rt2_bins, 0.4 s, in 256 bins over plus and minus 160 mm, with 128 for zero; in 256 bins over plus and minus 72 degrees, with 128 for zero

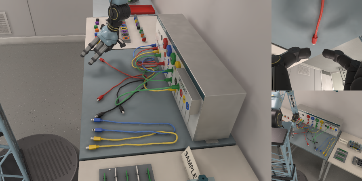R 531 42 914, -18 38 -91, -94 -35 4, 26, tips 0 -26 158, 30 125 157, 0 24 160, -30 125 157. Camera 35 -1026 1566, 44 65 -62, 84 -54 3

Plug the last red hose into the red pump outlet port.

0 129 130 113 128 128 128 211 128 128 128 128 128 128 128 128 128 128 128 128
